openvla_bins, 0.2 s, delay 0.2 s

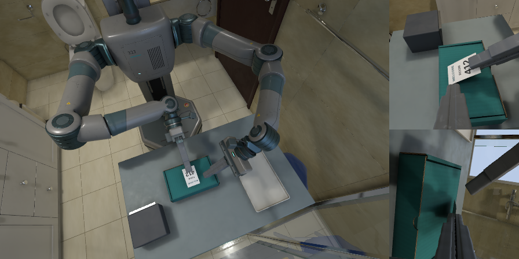R -24 153 715, 32 95 -1, 10 -4 -99, 0. L 49 170 692, -62 57 54, -35 -82 46, 0. Base. Camera 797, -6 -47 -88

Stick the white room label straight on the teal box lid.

128 129 129 128 128 128 1 120 137 139 127 130 128 0 128 128 128
